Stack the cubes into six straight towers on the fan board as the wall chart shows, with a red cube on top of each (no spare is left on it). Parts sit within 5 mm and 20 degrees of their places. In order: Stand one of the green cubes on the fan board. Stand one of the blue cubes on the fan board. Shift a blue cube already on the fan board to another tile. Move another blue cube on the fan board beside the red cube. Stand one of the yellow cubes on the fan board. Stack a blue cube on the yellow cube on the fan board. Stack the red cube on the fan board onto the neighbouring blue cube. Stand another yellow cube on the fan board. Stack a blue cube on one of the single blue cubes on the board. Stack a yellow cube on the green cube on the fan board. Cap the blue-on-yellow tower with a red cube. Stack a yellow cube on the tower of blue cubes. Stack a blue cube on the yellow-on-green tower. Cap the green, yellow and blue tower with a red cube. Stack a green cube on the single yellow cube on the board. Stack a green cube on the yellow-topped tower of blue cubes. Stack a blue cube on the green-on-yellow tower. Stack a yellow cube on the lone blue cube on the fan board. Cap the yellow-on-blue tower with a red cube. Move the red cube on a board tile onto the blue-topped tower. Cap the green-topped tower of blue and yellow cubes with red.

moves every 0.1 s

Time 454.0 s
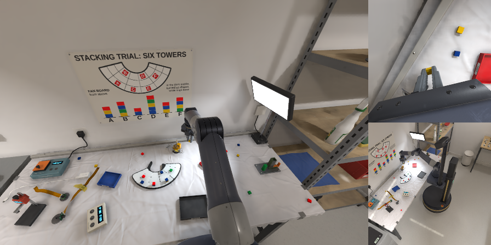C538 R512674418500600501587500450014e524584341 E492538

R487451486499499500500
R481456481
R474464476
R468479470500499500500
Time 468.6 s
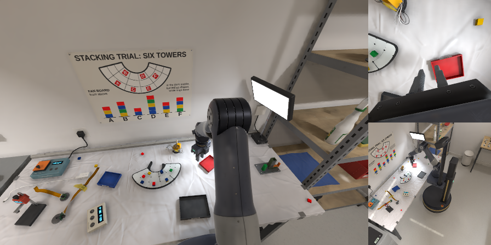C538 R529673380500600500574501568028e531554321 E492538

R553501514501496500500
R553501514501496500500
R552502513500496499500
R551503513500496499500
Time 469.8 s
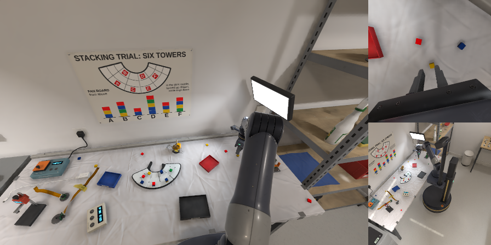C538 R591679396499600500561501579028e565573331 E492538

R508500501
R502500499500500499500
R500499499
hold
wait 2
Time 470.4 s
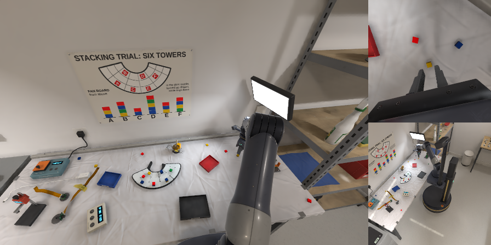C538 R592679397500600500561500579028e566574331 E492538

R499499499
hold
R499499499
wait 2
R500506499
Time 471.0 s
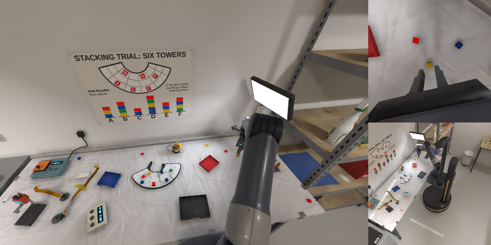C538 R592679397500600500561500579028e565573331 E492538

R500512499
R500516499
R500516500
R500514499
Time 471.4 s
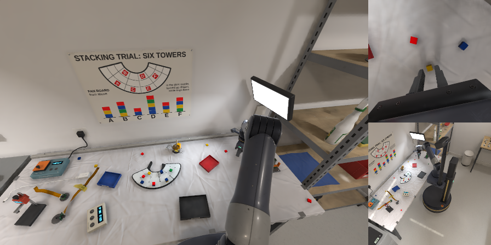C538 R592685397500600500561500579028e566577333 E492538

R499509499
R500505499
R500502499
R500501499
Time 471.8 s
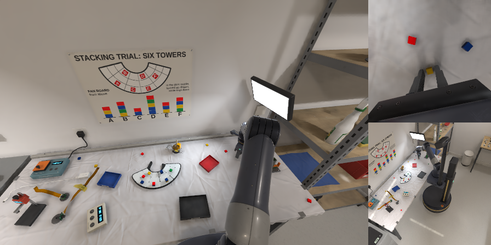C538 R592688396500600500561500579028e566579334 E492538

R500500499500500500472
hold
hold
hold
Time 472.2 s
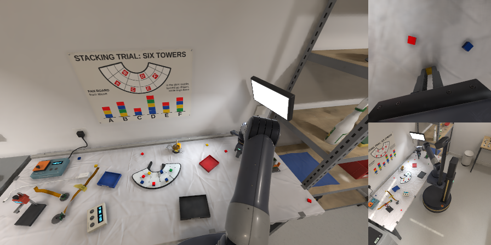C538 R592689396500600500561500579014e567579334 E492538

hold
hold
R499492499
R496486499
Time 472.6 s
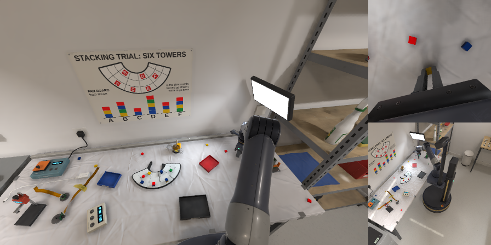C538 R591686396500600500561500579014e566578334 E492538

R484482495500499500500
R471481491500498500500
R459483489500497500500
R453488487500497500500
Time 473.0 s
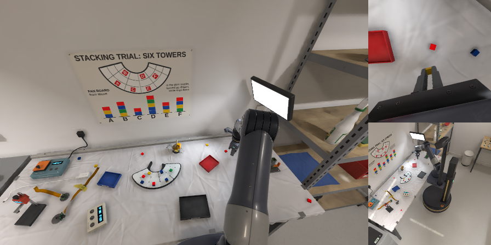C538 R577680393500600500559500581014e560569330 E492538

R449491486500498500500
R451492486500498501500
R449492486500497501500
R449492486500497500500
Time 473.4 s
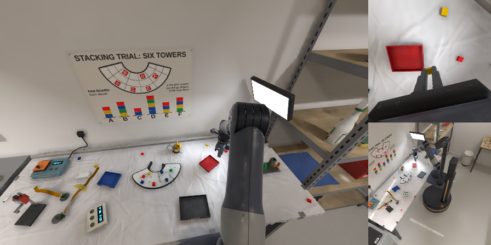C538 R555676387500600501555499583014e548561327 E492538

R451493486499497500500
R450494486499497501500
R450495486500497501500
R450496486
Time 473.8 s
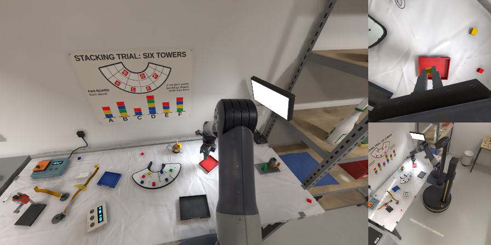C538 R534674381500600500552500586014e536555323 E492538

R451497486500498500500
R451497486500497501500
R449497486500497501500
R450499486500497500500
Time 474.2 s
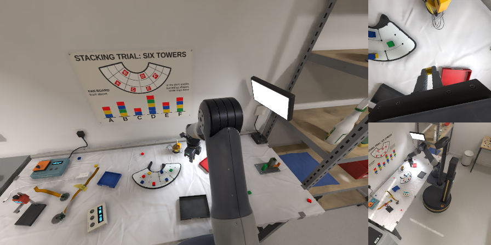C538 R512673376500600500549499587014e525553319 E492538

R449500486500497500500
R452500486500497501500
R453500487499497501500
R458500488
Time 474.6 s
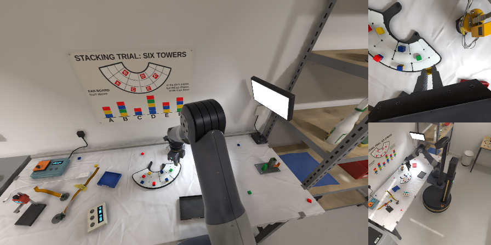C538 R491674370500600500545500589014e514553317 E492538

R470501491500499501500
R482501494
R492500497500499501500
R499499499
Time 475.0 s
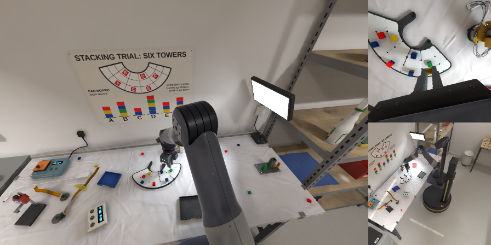C538 R484674368500600500544500590014e509554316 E492538

hold
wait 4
R502499500
hold
hold
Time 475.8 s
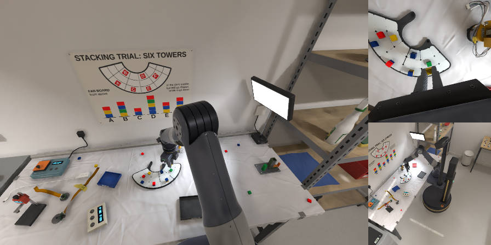C538 R484674368500600500543500590014e509554316 E492538

hold
R500506499
R500513498
R500517498
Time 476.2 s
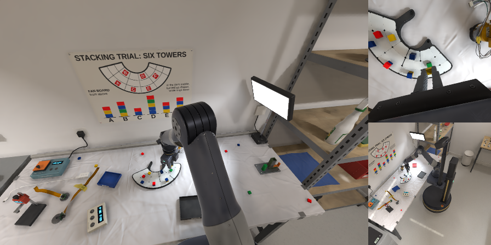C538 R484678368500600500543500590014e509556317 E492538

R500518499
R501514499
R501509499
R501505499
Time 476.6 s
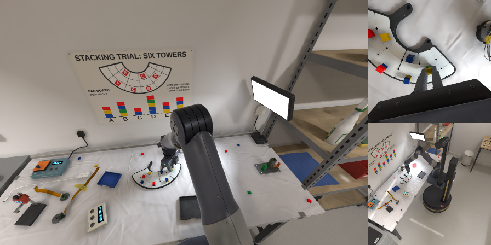C538 R484683368500600500543500590014e507559320 E492538

R501503499
hold
R501500499500500500514
hold
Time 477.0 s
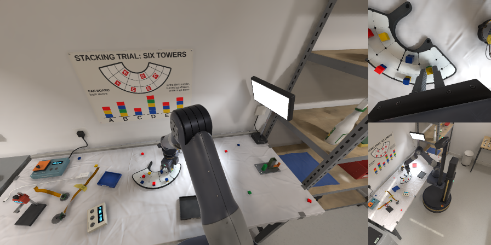C538 R484684368500600500543500590024e507560320 E492538

hold
R500499500
hold
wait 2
R501493499
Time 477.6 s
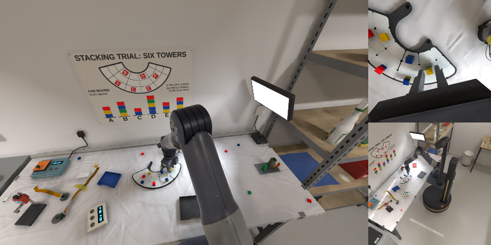C538 R484684368500600500543500590028e507560320 E492538

R503486500501501500500
R511479504501503500500
R522476508500505500500
R536481514500508500500
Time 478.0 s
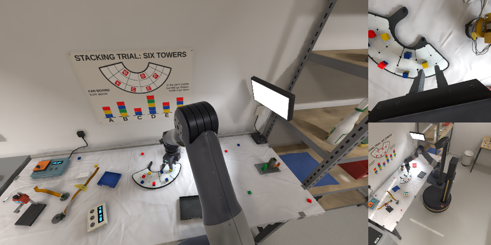C538 R488676370500600501547500588028e511555317 E492538

R545491518500510500500
R549495520500512500500
R548496519500512500500
R549497520500512499500
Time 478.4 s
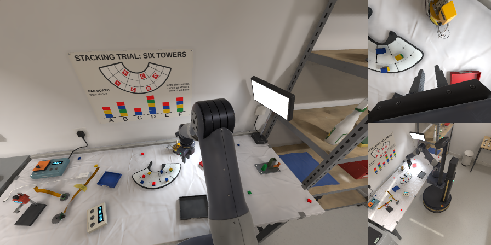C538 R508673378499600500561500579028e522554320 E492538

R549498520500511499500
R549499520500511500500
R549500520500512500500
R548501519500511500500
